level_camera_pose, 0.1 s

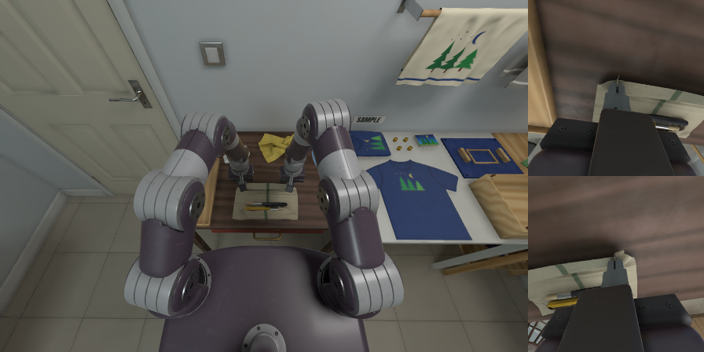R 112 791 452, 1 100 0, 100 -1 -3, 2. L -92 791 458, 0 100 1, 100 0 -1, 2. Base. Head 0 57. Camera 1616, 0 84 54, 100 0 0
R528698363501600500600499497002 L477698364500600501600500499002 B500500500 E500500

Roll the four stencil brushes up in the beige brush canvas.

R528702367501600501600499497000 L477702369500600502600500499005
